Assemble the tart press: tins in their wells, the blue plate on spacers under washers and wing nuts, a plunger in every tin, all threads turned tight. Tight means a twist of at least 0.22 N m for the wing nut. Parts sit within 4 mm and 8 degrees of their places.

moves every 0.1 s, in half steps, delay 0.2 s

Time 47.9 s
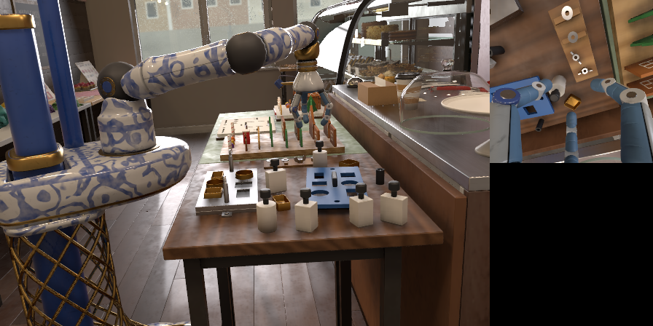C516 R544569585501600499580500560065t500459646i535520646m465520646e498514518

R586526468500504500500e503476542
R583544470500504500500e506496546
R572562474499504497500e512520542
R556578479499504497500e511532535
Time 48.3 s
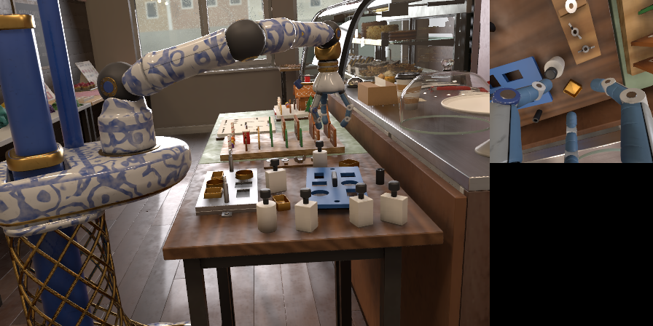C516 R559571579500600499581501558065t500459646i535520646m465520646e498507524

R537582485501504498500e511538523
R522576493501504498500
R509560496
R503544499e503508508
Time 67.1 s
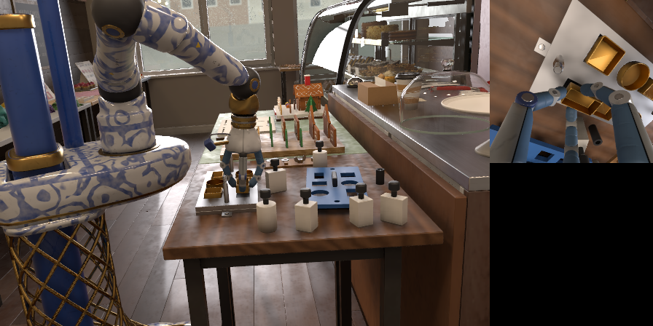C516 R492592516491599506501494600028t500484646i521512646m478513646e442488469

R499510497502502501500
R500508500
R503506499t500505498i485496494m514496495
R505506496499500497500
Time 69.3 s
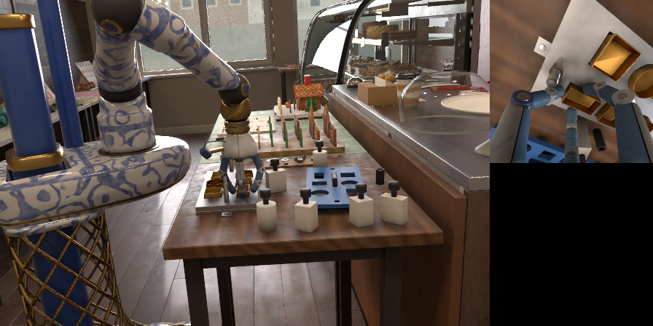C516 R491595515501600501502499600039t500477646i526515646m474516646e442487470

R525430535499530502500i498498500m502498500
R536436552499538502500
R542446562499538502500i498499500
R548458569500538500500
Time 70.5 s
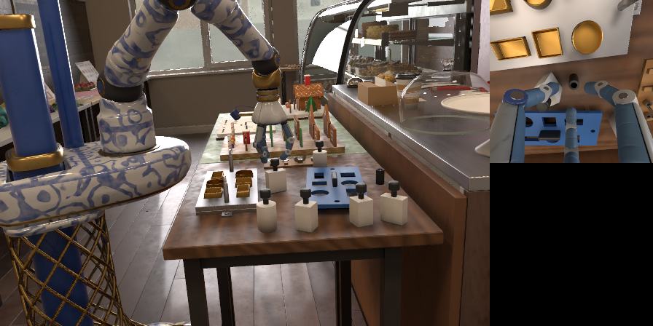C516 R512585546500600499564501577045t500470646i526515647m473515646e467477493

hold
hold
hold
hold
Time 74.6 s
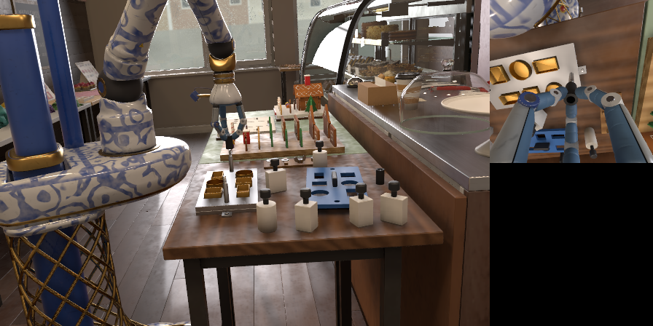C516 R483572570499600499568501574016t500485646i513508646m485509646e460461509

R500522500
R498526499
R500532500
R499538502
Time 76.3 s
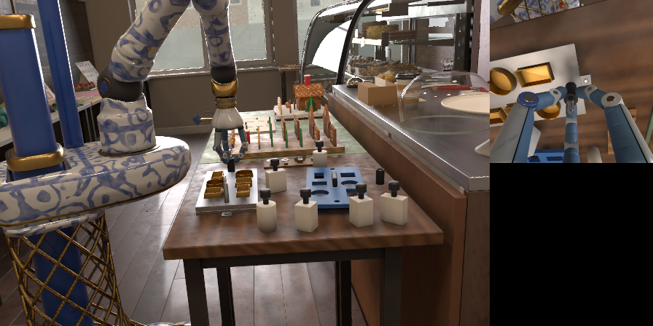C516 R483589570500600499568501574017t500484646i513508647m484509646e472467516

R500498500t500498500i502501500m498501500
R500492500t500494500i506503500m495503500
R500474500t500492500i508504500m493504500
R503454499m495503500
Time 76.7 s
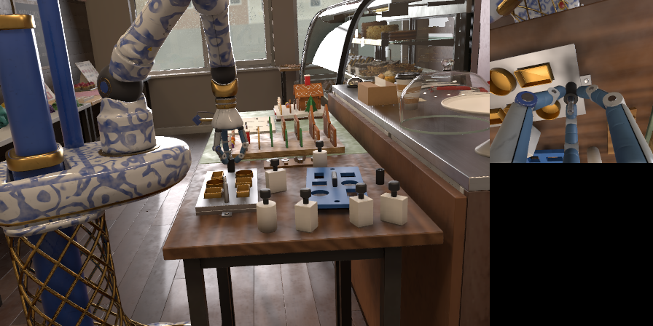C516 R483589570500600499568501574022t500481647i515510647m482510647e472467516

R517436493m498501500
R538430488
R567446478
R591470472
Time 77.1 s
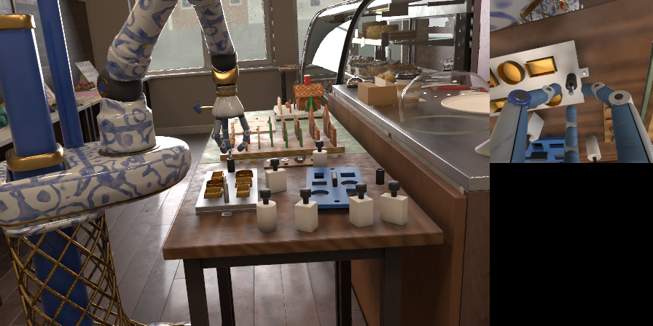C516 R485579569500600499568501574036t500474647i522513647m477513647e466464512

R602488467501500498500
R605496466
R605500466
R606504464499500497500
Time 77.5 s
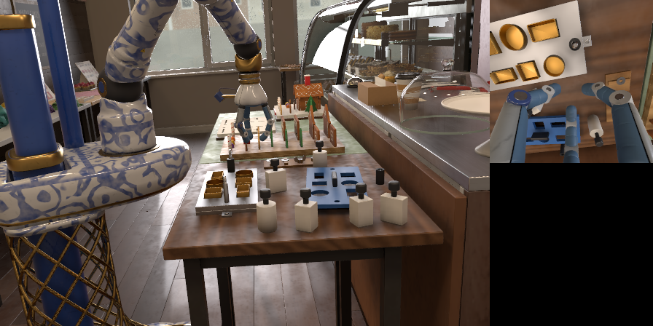C516 R503573563500600499568501574037t500474647i523513647m477513647e465467505

R606508464
R605510466498500495500
R605510466
R605512466
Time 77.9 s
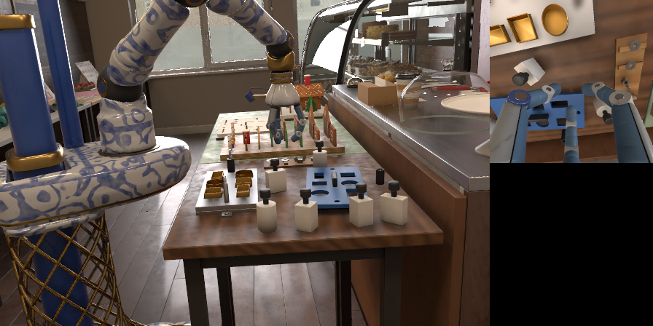C516 R525573555500600499568500574037t500474647i523513647m477513647e473476502

R605514466500500496500
R605518466
R605520466
R605522466
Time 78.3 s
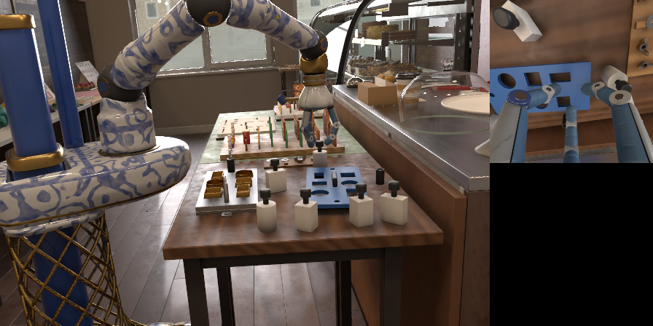C516 R546576548502600499568499574037t500474647i523513647m477513647e481486503

R605524466498500495500
R602528467
R594534470
R580538476
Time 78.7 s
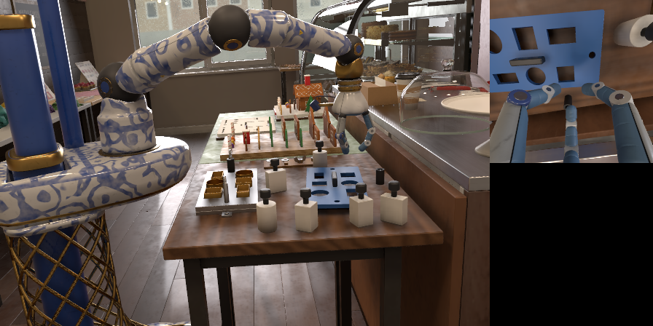C516 R567580540502600499568499574037t500474647i523513647m477513647e491499508

R556536483
R532532490
R516520495
R505508498499500497500
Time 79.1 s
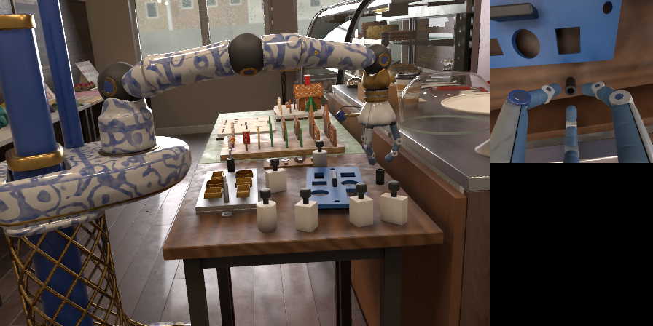C516 R581587536503600499568499574037t500474647i523513647m477513647e499515520

hold
hold
hold
hold
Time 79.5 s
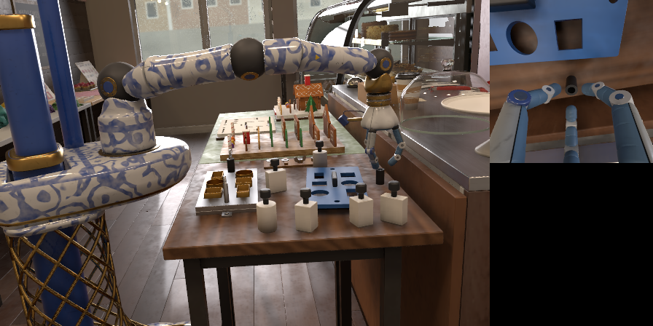C516 R582589535504600499567498574037t500474647i523513647m477513647e500517522

R500510500t500505500i495497499m504498500
R500520500501500498500
R500524500t500505500i495497500m504498500
R500522500t500505500i496497500m504497500
R500516500t500505500i496497500m504497500
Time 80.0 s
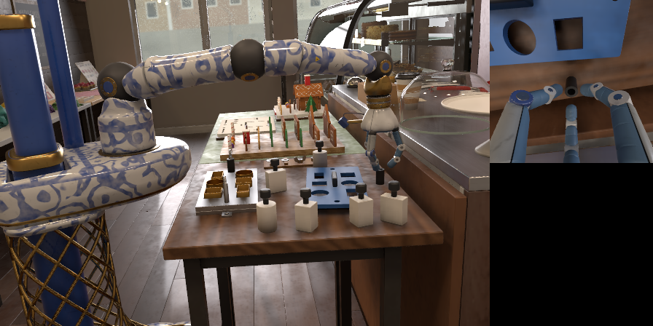C516 R582591535504600499567498574030t500477647i520512647m479512647e500518521

R500510500t500505500i495497500m504498500
Rt500505500i495497500m505498500
Rt500501500i499500500m502499500
Rt500504498i495497497m505497497
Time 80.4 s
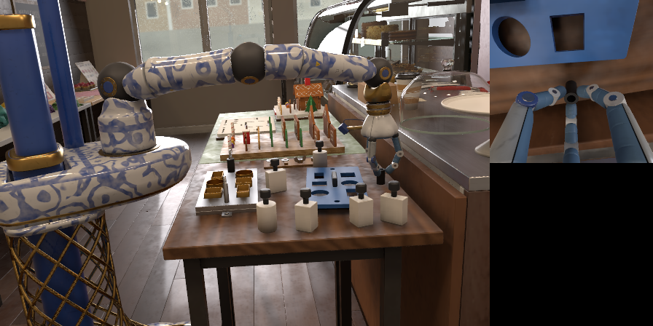C516 R582594535505600499567497574020t500483647i515509647m484509647e500520521

Rt500508496i489493494m510494494
Rt500511494i486491491m514492492
Rm513492493
R498496499i487492492
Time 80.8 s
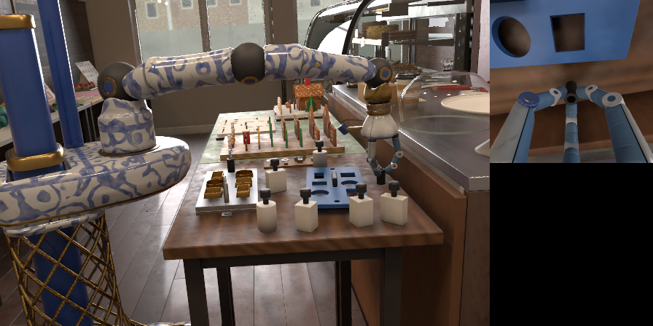C516 R582595535505600499567497574017t500484647i514508647m485509646e500520521

R490478497i488492493
R479458494
R451446486
R424446477
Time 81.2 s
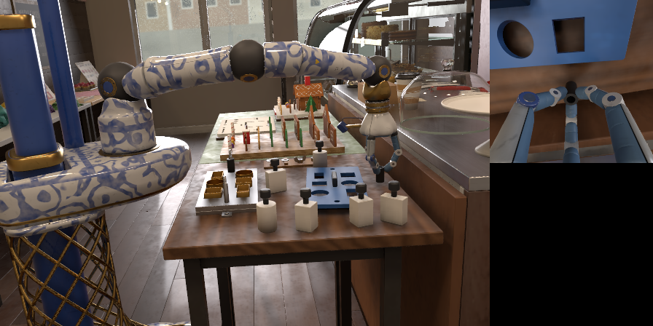C516 R581592535505600499567497574016t500484646i513508646m486508646e500518520

R404452469
R395458469
R394464470
R395466469
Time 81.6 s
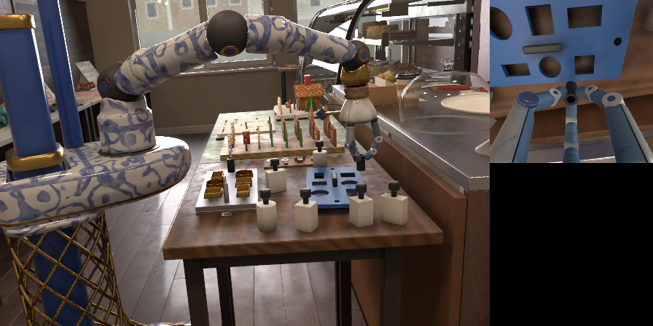C516 R565582530506600499568497574016t500484646i513508646m486508646e490502504

R395470469
R393472468
R393474468500500504500
R393476468
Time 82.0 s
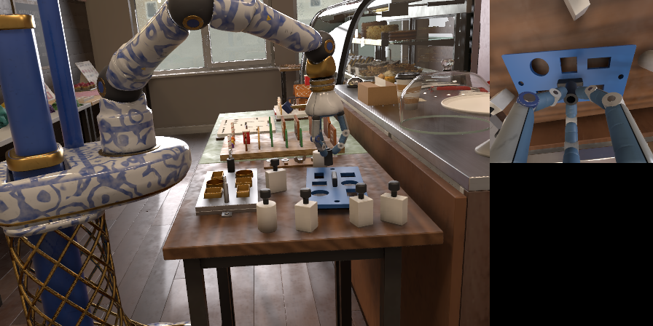C516 R543575524506600499567497574016t500484646i513508646m486508646e474487491

R393478468
R393480468
R393482468
R392484465
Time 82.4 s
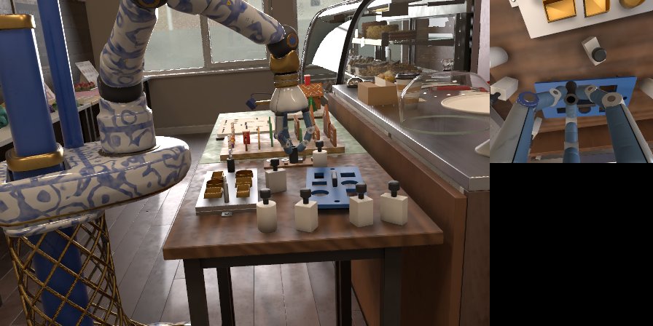C516 R521571518505600499568498574016t500484646i513508646m486508646e455476484

R394488466
R393492468
R401500470
R413506473i489491493m512492493
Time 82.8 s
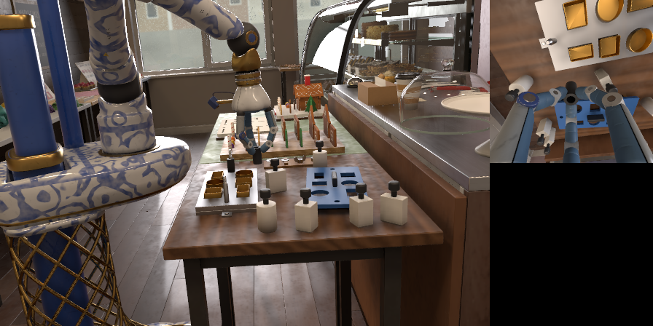C516 R499568511505600499568498574016t500484646i513508646m486508646e433467483

R438514482
R463520490
R485516495
R495508497
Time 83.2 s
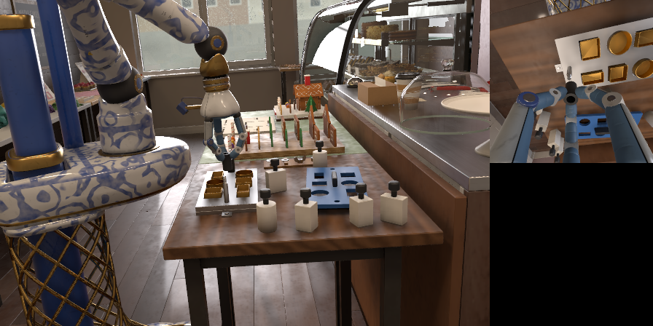C516 R483570506505600499568498574016t500484646i513507646m486508646e415464484

hold
hold
hold
R502502501500500504500t500511495m511492494
R501506503
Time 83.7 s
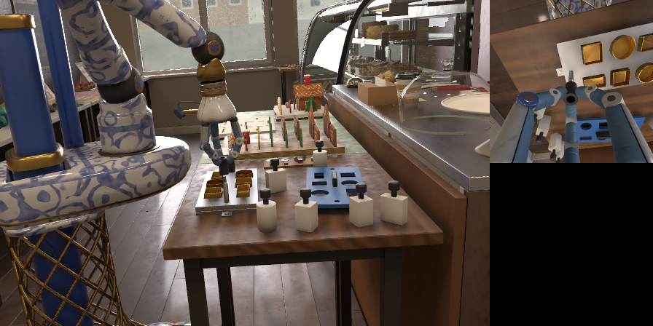C516 R481572506504600499567498574016t500484646i513507646m486508646e414465484

R501512503498500504500
R499516502
R500520500
R500526500
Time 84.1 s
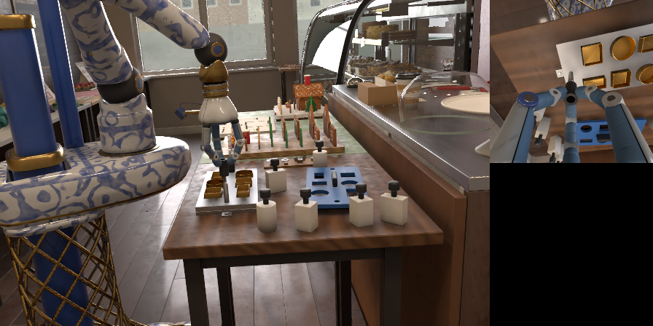C516 R481573506501600499568500574016t500484646i513507646m486508646e417465483

R500532500
R500538500
R500542500
R499542502
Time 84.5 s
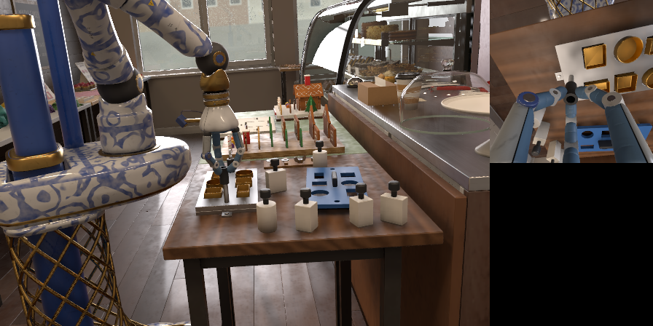C516 R481578506501600498567500574016t500484646i513507646m486508646e421466482

R499536502
R499528502
R500516500
hold
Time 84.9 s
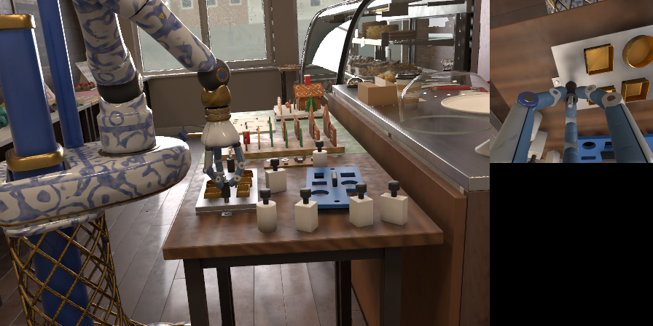C516 R481587506501600498568500574016t500484646i513507646m485508646e428469480

Rt500510495i491493495m509493495
Rt500508496i493494496m507494496
Rt500506497i495495497m505496497
R500502500t500502499i498498499m502499499
R500504500t500499500i500501500m500501500
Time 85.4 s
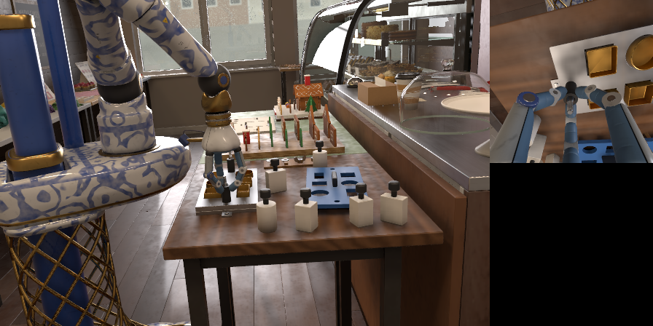C516 R481589506501600498567501574016t500484646i514507646m485507646e429470479

Ri501501500m499501500
Rt500499500i501501500m499501500
R500496500t500498500i502501500m498501500
R500490500t500494500i505503500m495503500
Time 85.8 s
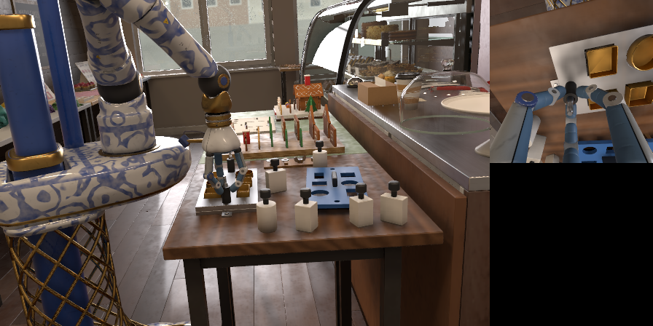C516 R481590506501600498567501574020t500482647i515508646m484509646e430470479

R500472500t500494500i506503500m495503500
R503452499i505503500
R519434503500504500500
R541428508500510500500
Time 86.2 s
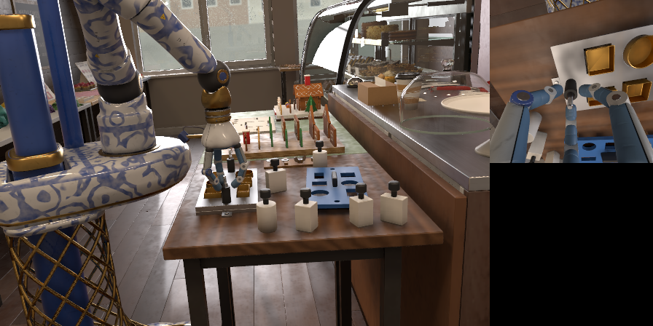C516 R481586506501600498567501574030t500476647i520511646m479511646e428469480

R571444514502522501500
R597466521502532501500
R611484525502536501500
R611492525500536500500
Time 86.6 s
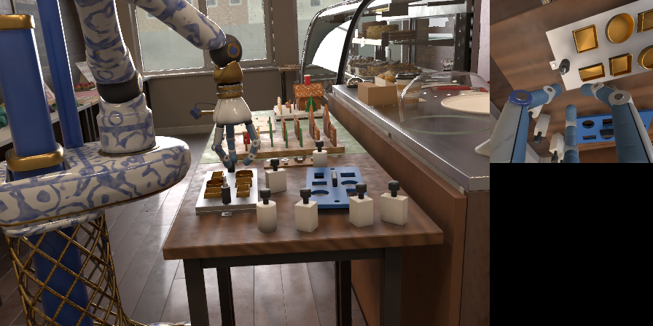C516 R492573508501600498575500566033t500475647i521512646m478512646e426465484

R609498524501538498500
R612502523499538497500
R612506523499538497500
R612508523499536497500
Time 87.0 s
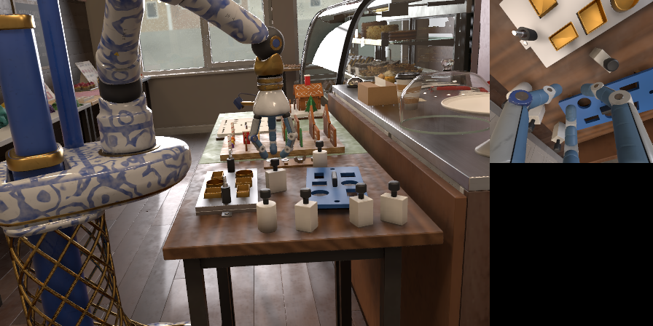C516 R515572513500600499590500544034t500475647i521512646m478512646e446469486

R610512522501536498500
R610516522501538498500
R610520522499538497500
R608524522499536497500
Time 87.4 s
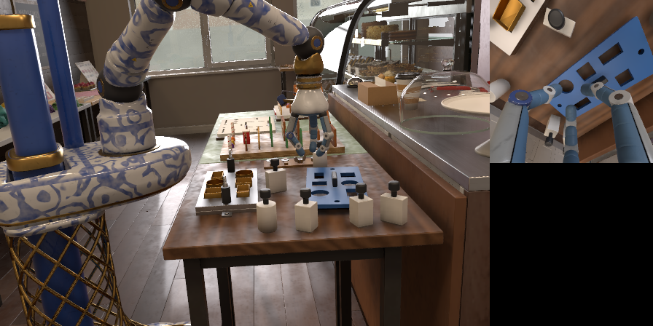C516 R538573518500600499598500519034t500475647i521512646m478512646e465477491

R599530521499534497500
R586536517499530497500
R560536510499522497500
R534532504
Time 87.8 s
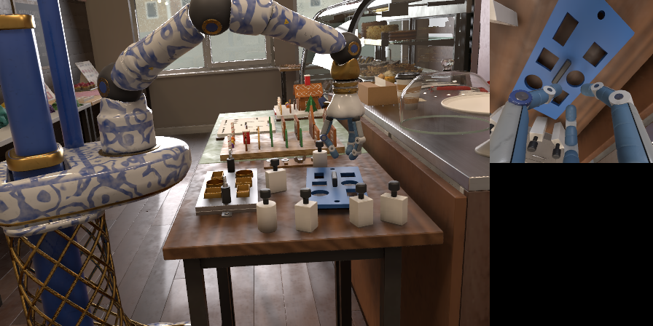C516 R559579522500600499600500493034t500475647i521512646m478512646e483490500

R513520500499504497500
hold
hold
hold
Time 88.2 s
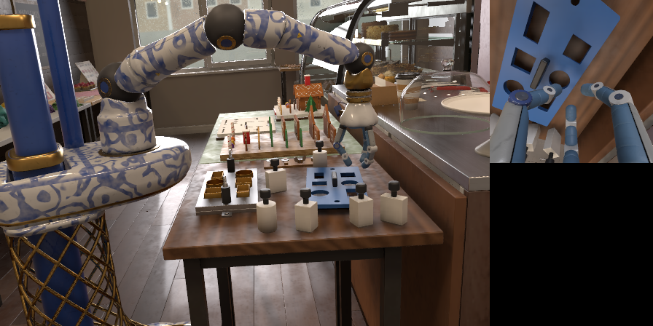C516 R565584524500600499599500486034t500475647i521512646m478512646e489499505

hold
B499500500
B492504500
B480510500
B470516500
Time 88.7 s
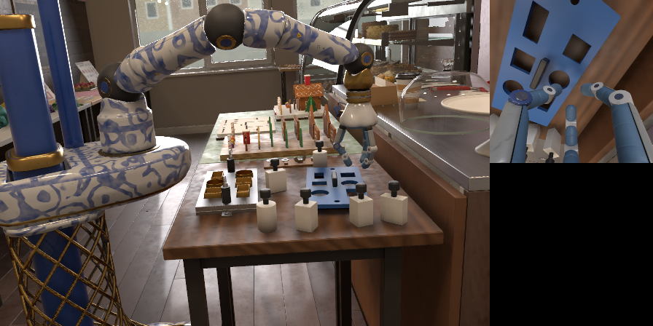C516 R565584523501600499599499486034t500475647i521512646m478512646e489498505

B469517500
B476513500
hold
hold
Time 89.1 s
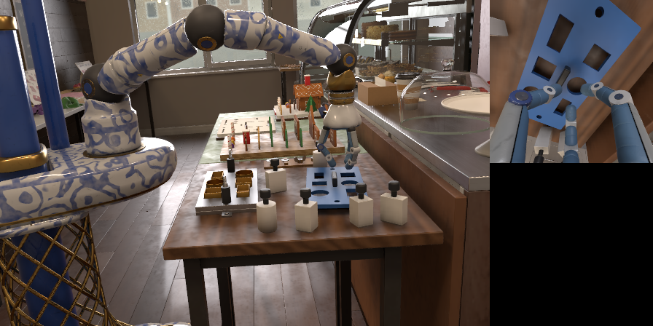C516 R553584523501600499599499486034t500475647i521512646m478512646e478498505

hold
hold
hold
hold
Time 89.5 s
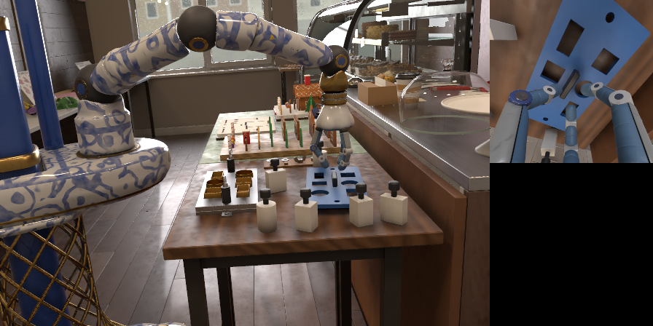C516 R551584523501600499599499486034t500475647i521512646m478512646e475498505

R500504500
R498520499
R498538499
R498542499
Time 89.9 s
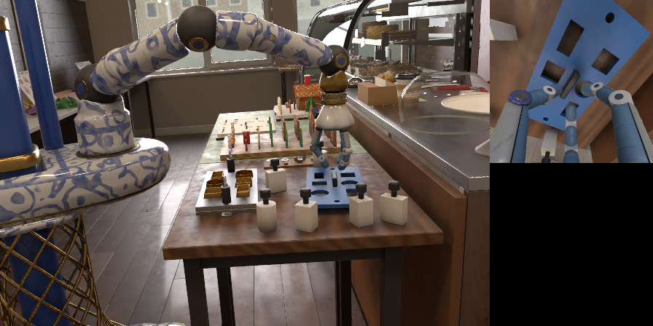C516 R551584523501600499599499486034t500475647i521512646m478512646e475499505

R500534500
R500520500
hold
hold
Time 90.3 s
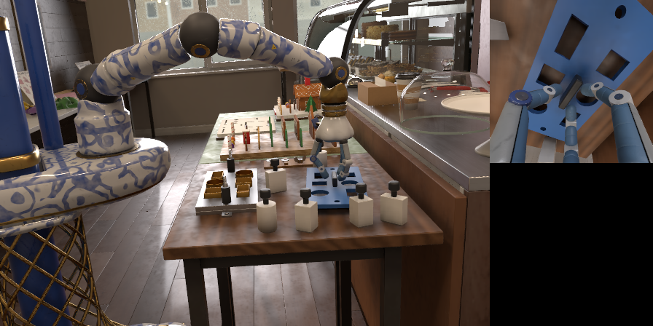C516 R551592523501600499599499486034t500475647i521512646m478512646e476502504

hold
hold
Rt500509500i494497501m506497501
Rt500507502
Rt500508502i494497501m506497501
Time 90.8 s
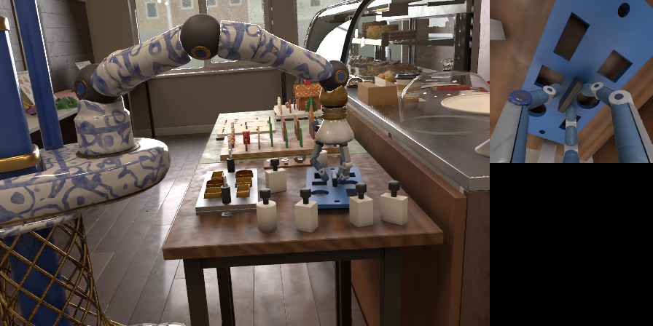C516 R551593523501600499599499486034t500475647i521512646m478512646e476503504

Rt500511499i494496499m507496499
Rt500511497m507496499
Rt500516495i494495498m507496499
Rt500517493i492493497m507494498
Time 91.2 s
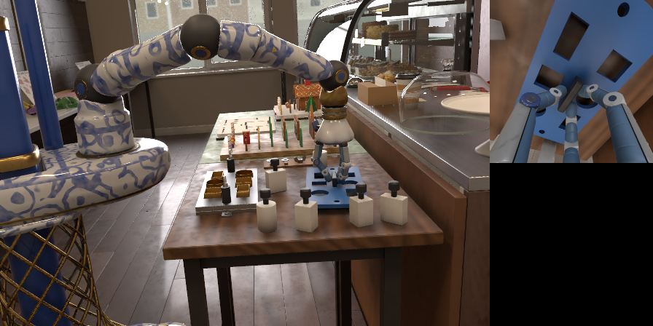C516 R551593523501600499599499486019t500484649i516510648m484509648e476503504

Rt500519491i492491496m508491496
Rt500521488i492488495m508486494
Rt500522486i492485493m507484493
Ri493484493
